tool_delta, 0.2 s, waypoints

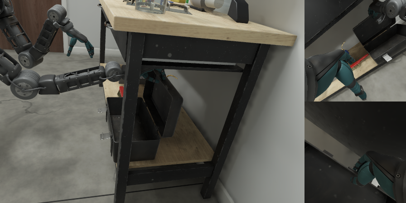R 89 393 978, 78 60 20, 58 -80 16, 16, tips 15 32 124, 21 63 126, 4 63 125, -13 64 122. L -335 393 1165, 0 100 0, -97 0 -26, 96, tips 15 12 123, 21 -106 124, 4 -106 125, -13 -107 122. Base. Camera 722, 7 47 88, 99 -14 0

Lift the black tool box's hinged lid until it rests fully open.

R500505521500500500498t500500500i500498499m500497499r500498499 L500501500500500500500 B500500500
